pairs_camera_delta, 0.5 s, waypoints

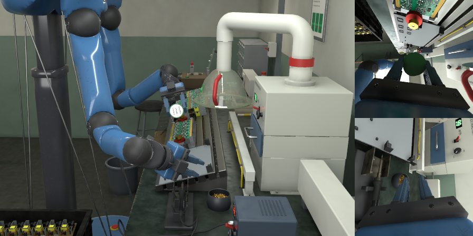R 54 143 1215, 70 26 67, 42 -91 -8, 28. L -3 -29 1573, 14 71 -69, 97 -24 -5, 52. Base. Camera 608, 0 -96 -28

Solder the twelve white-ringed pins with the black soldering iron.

R: position x=-63 y=+71 z=-30 rotation rx=+12.2 ry=-1.0 rz=+15.5 | L: position x=+0 y=-1 z=+0 rotation rx=-0.1 ry=+0.0 rz=+0.0 grip=-22 | base forward=+0 left=+0 turn_left=+0.0
